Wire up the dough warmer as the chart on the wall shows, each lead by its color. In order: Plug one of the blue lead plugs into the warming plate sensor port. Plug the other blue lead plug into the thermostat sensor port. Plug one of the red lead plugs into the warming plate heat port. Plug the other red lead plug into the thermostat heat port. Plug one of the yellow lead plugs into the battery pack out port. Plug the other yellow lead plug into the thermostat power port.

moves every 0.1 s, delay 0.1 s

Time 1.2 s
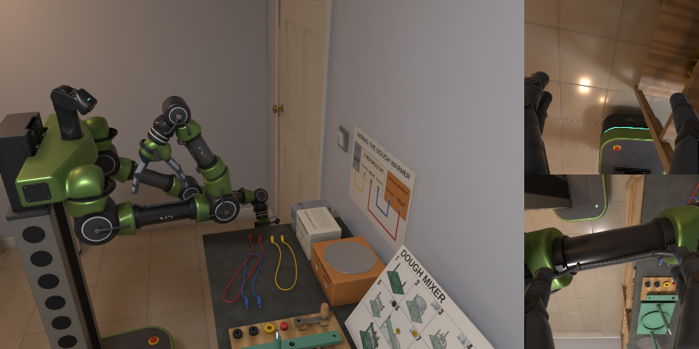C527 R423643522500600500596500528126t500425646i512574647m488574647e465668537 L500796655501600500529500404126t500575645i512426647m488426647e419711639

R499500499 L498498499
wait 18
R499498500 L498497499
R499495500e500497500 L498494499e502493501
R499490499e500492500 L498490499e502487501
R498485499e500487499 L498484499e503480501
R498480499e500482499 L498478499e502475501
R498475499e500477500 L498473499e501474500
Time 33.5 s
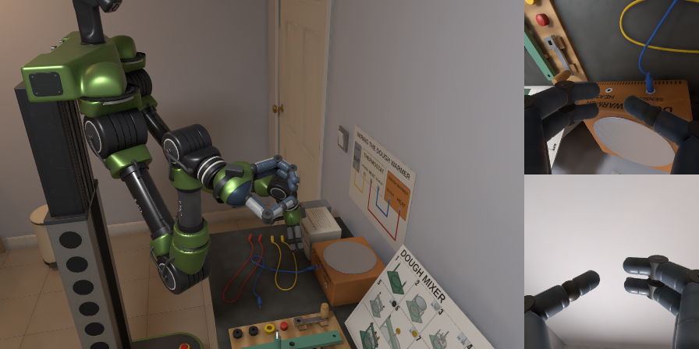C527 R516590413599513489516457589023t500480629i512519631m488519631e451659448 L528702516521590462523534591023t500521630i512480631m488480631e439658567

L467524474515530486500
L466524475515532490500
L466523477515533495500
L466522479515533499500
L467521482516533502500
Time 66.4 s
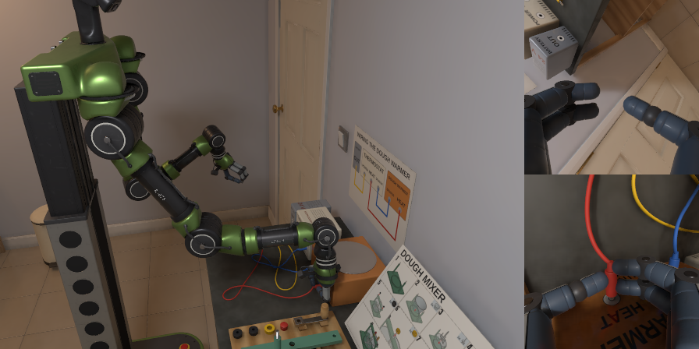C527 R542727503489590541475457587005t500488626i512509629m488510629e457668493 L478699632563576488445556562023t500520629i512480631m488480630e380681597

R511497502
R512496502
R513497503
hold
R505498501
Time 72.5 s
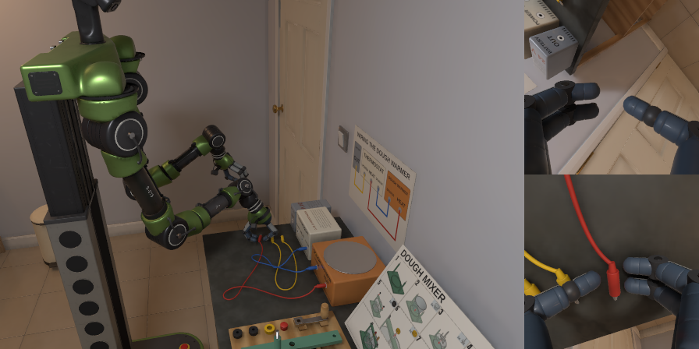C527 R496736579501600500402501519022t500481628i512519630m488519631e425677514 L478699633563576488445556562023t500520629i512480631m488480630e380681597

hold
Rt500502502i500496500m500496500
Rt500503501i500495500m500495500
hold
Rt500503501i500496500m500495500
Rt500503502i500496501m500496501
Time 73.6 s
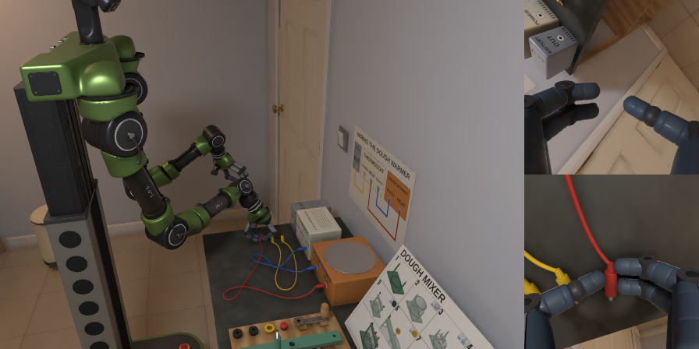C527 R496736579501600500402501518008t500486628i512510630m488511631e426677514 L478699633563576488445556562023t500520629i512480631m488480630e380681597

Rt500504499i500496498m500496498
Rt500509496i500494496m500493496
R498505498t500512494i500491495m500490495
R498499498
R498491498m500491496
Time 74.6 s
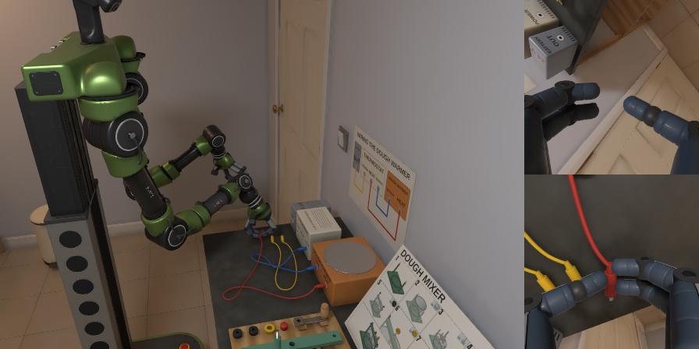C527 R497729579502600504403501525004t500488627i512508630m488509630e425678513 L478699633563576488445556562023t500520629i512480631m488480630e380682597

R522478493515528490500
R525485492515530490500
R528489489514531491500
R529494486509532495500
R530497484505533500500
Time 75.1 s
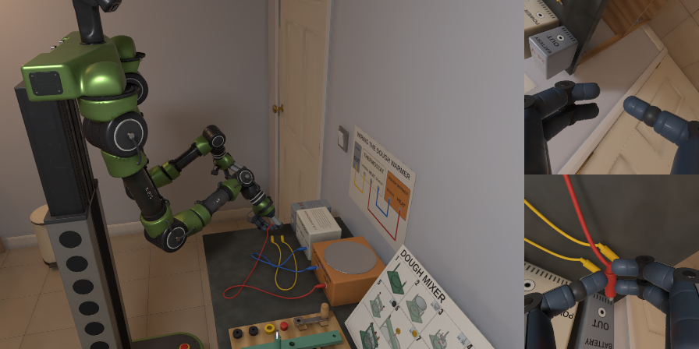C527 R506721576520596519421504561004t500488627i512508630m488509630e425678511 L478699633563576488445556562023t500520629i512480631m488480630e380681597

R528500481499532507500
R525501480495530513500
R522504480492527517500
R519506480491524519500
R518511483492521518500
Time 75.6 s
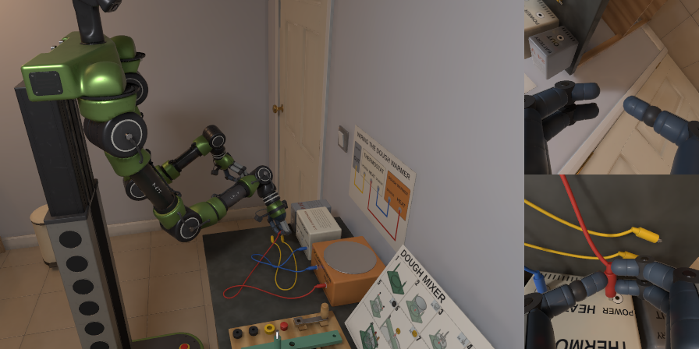C527 R518721569517598510454499589004t500488627i512508630m488509630e437673519 L478699633563576488445556562023t500520629i512480631m488480630e380681597

R517514485494517515500
R517513491496511510500
R515510496498506505500
R511506499
hold
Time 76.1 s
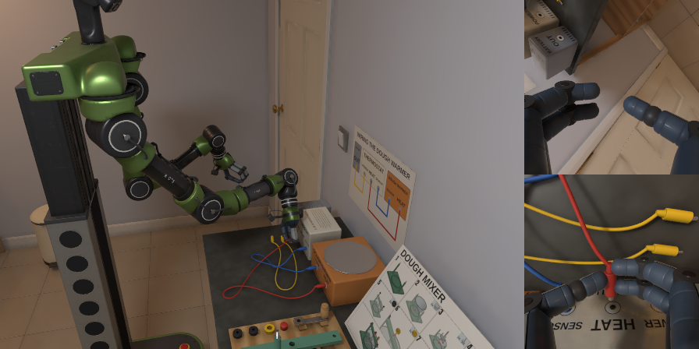C527 R525726564499600500475500597004t500488627i512508630m488509630e453662527 L478699633563576488445556562023t500520629i512480631m488480630e380681597

hold
hold
hold
R500499501501498499500
R501498502501497499500
R502498502
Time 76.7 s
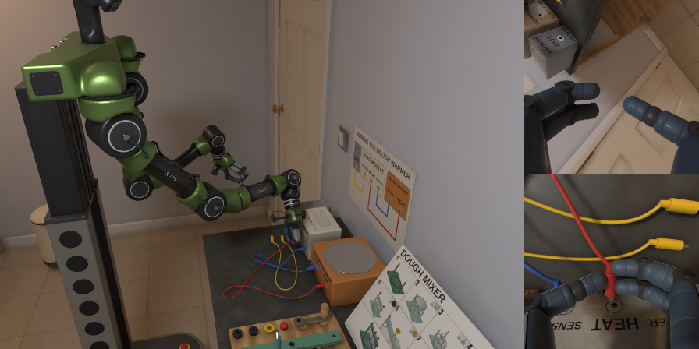C527 R526727564499600500475500597004t500488627i512508630m488509630e455661528 L478699633563576488445556562023t500520629i512480631m488480630e380681597

R503499501
R503499500
R503499500
R503499500
R504499500
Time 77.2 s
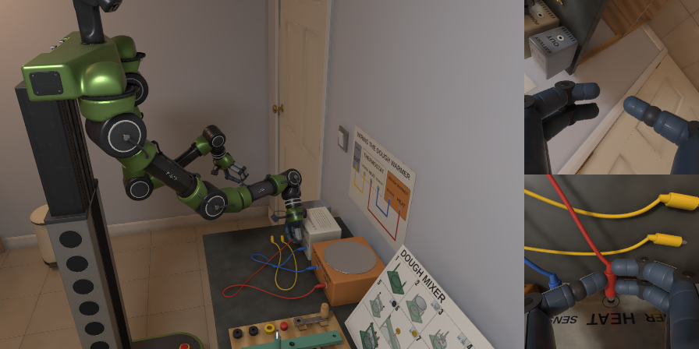C527 R528727565500600500473500596004t500488627i512508630m488509630e456660528 L478699633563576488445556562023t500520629i512480631m488480630e380681597

R505499500
R507499501
R508499501
R510498502
R512497502
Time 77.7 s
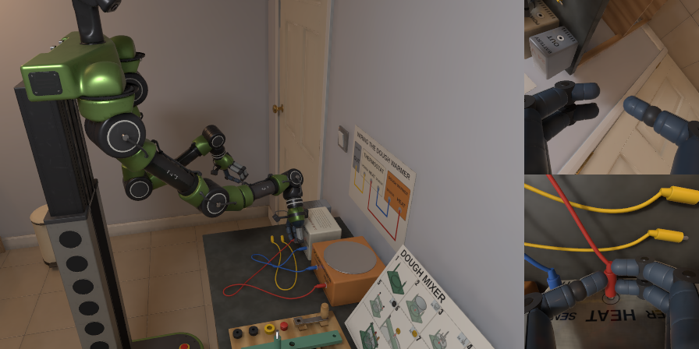C527 R529727565499600500473500596004t500488627i512508630m488509630e457658529 L478699633563576488445556562023t500520629i512480631m488480630e380681597

R513496502
R513496502
R511497502
R506498501
R502499500
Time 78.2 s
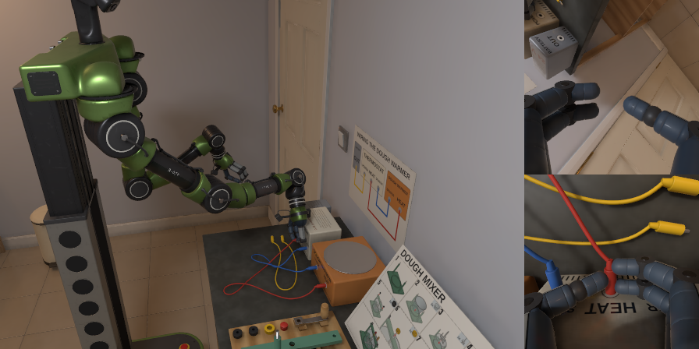C527 R531727565499600500473500596004t500488627i512509630m488509630e460656531 L478699633563576488445556562023t500520629i512480631m488480630e380681597

R498500499
R496500499
R496500499
R496500499500500500500
hold
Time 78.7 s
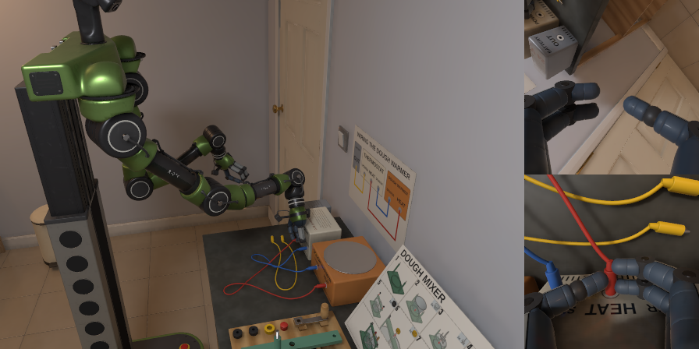C527 R531727565500600500473500596004t500488627i512509630m488509630e458658530 L478699633563576488445556562023t500520629i512480631m488480630e380681597

hold
hold
hold
Rt500505498i500496497m500495497
Rt500497501i500504499m500504499
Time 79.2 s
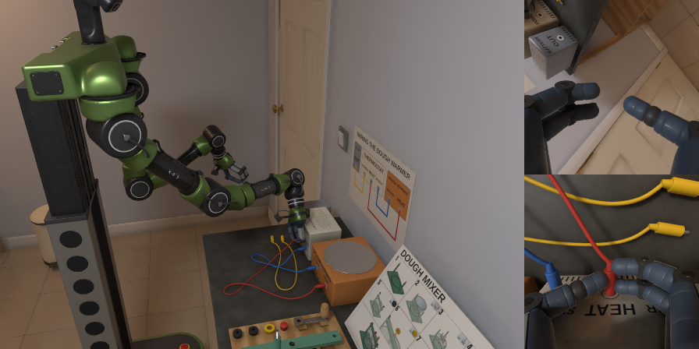C527 R531727565500600500473500596004t500488627i512509630m488509630e458658530 L478699633563576488445556562023t500520629i512480631m488480630e380681597

Rt500492502i500510500m500509500
Rt500491502i500511500m500510500
Rt500492502i500509501
Rt500497502i500504501
Rt500499501
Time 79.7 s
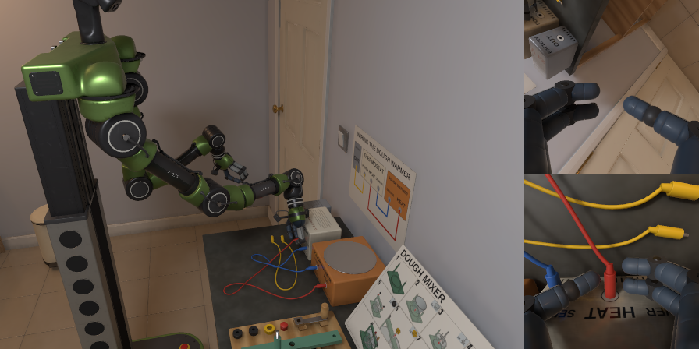C527 R530727565500600500473500596023t500479629i512519630m488519630e457658530 L478699633563576488445556562023t500520629i512480631m488480630e380681597

R500498498t500501500
R497491498
R494483498500499499500
R487475499500496495500
R482471501500492491500
R478476503501485487500
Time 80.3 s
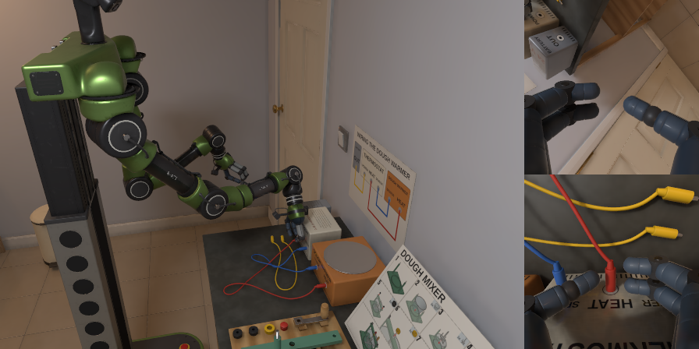C527 R529723565501600500472500596023t500480629i512520631m488520630e455660528 L478699633563576488445556562023t500520629i512480631m488480630e380681597

R478482507503479484500
R480491510506474482500
R483496513507472482500
R485501514506470485500
R485503513503468489500
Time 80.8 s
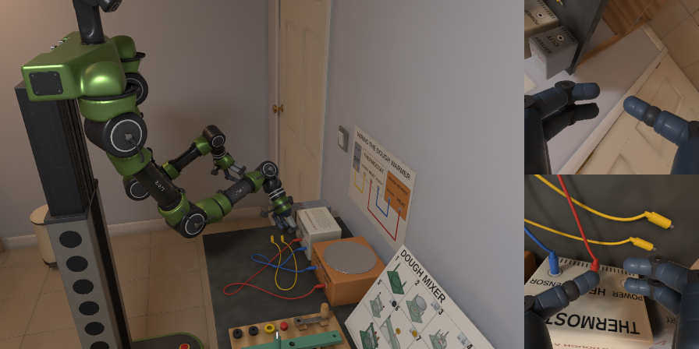C527 R521716569522597509446504584023t500480629i512520631m488520630e437673519 L478699633563576488445556562023t500520629i512480631m488480630e380681597

R483505513499467494500
R482507511495466498500
R483508510492467503500
R483510508489468506500
R485512507487470508500
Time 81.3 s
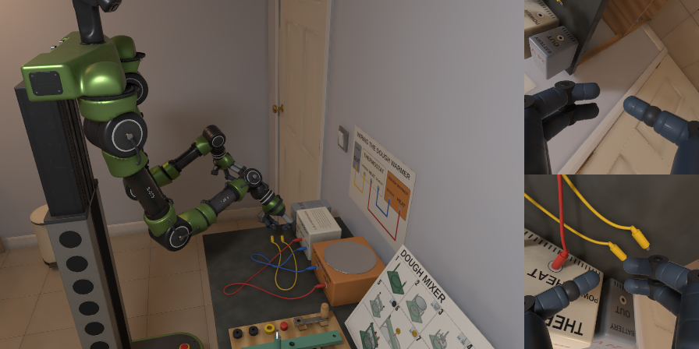C527 R515719574522596517415510551023t500480629i512520631m488520630e428677512 L478699633563576488445556562023t500520629i512480631m488480630e380681597

R486515505487471509500
R489517504488473509500
R492517503490476508500
R495516502492480506500
R497514501494485505500
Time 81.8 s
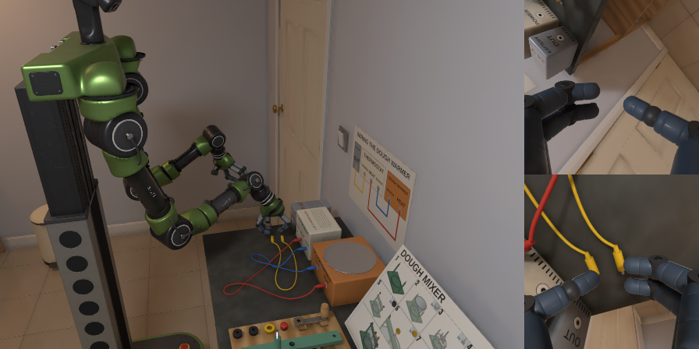C527 R510725577505600506401505512023t500480629i512520631m488520630e429677513 L478699633563576488445556562023t500520629i512480631m488480630e380681597

R498509500496490503500
hold
hold
hold
hold
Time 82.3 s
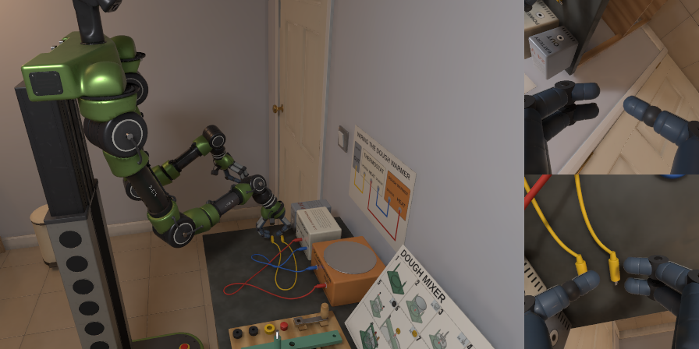C527 R509729577500600500400500497023t500480629i512520631m488520630e431676514 L478699633563576488445556562023t500520629i512480631m488480630e380681597

R497505500
R495511502500499501500
R495515502
R497515501
R498512500
R496507499
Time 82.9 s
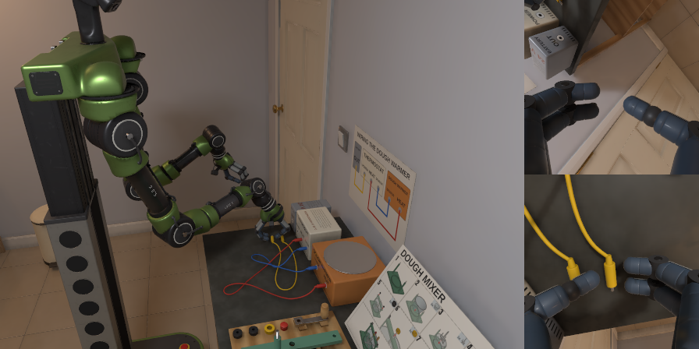C527 R508733578499600500400499497023t500480629i512520631m488520630e430676515 L478699633563576488445556562023t500520629i512480631m488480630e380681597

R491503499
R485501498
R478500498
R474500498
R474500498
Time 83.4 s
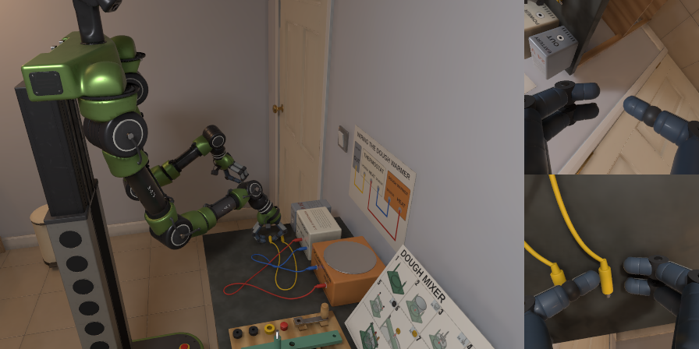C527 R504735578500600500400500496023t500480629i512520631m488520630e428677513 L478699633563576488445556562023t500520629i512480631m488480630e380681597

R477499498
R485495499
R494491499
R503485500
R510483499500500499500
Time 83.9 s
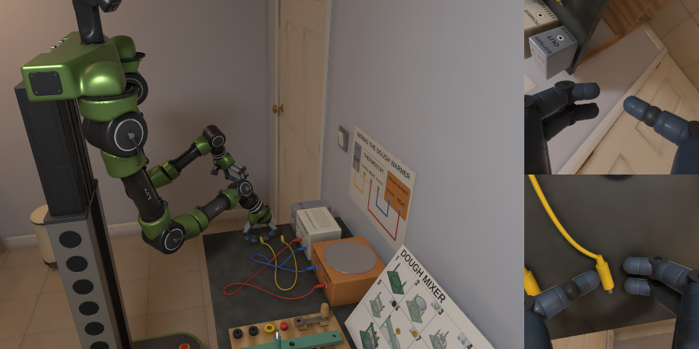C527 R496734577500600500400500497023t500480629i512520631m488520630e423679510 L478699633563576488445556562023t500520629i512480631m488480630e380681597

R519485500501500497500
R527490499501500495500
R532494499500500493500
R535496499500500492500
R535497499500500492500
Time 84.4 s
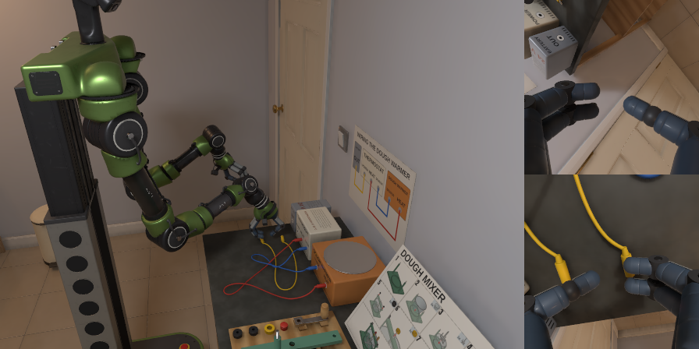C527 R503729577503600501400503497023t500480629i512520631m488520630e427678512 L478699633563576488445556562023t500520629i512480631m488480630e380681597

R534497500501501492500
R524498499501501494500
hold
R504498499500500498500
R500499499
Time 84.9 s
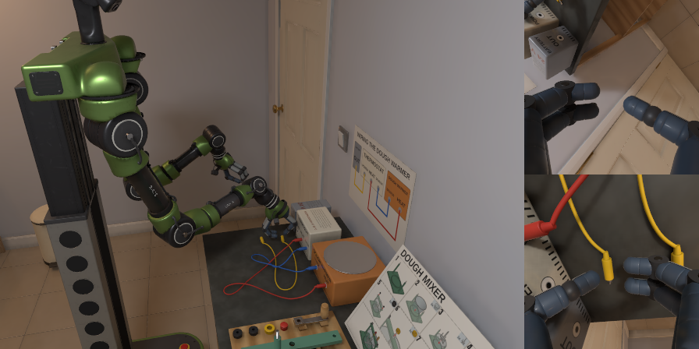C527 R516728577513599501401513497023t500480629i512520631m488520630e431676515 L478699633563576488445556562023t500520629i512480631m488480630e380681597

hold
hold
R499506500500499500500
R499512500500498499500
R499515500
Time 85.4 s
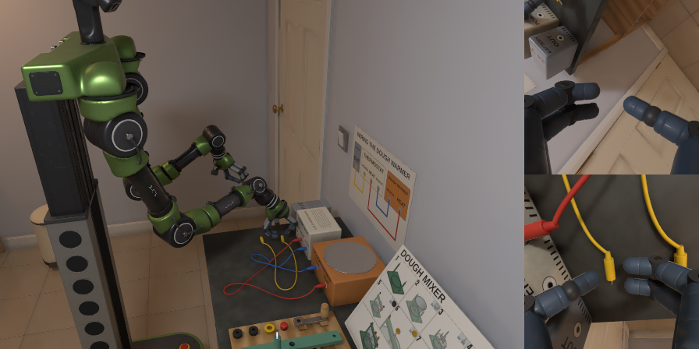C527 R517729577514599501401514497023t500480629i512520631m488520630e431676515 L478699633563576488445556562023t500520629i512480631m488480630e380681597

R499514499
R499510499500499500500
R498507499
R496504500
R494502500
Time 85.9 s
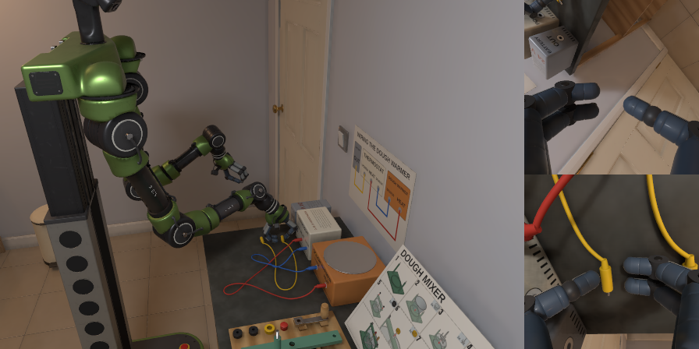C527 R517734577514599501401514495023t500480629i512520631m488520630e431676514 L478699633563576488445556562023t500520629i512480631m488480630e380681597

R491500500
R491500499
R494501499500500504500
R498502500500500508500
R502503500499500511500
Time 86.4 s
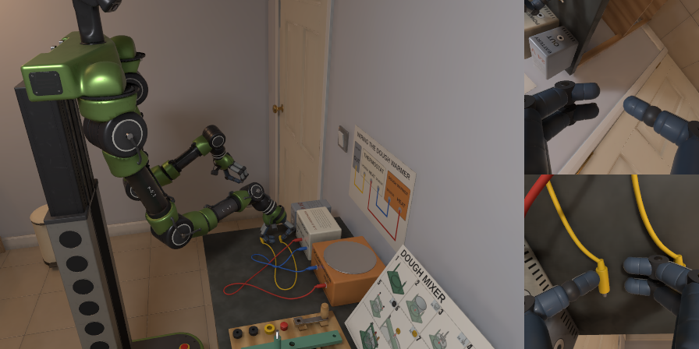C527 R514735578512599501401512495023t500480629i512520631m488520630e429676514 L478699633563576488445556562023t500520629i512480631m488480630e380681597

R502504500499500511500
R502504499499500508500
R501506499
hold
R499506499t500498502i500499500
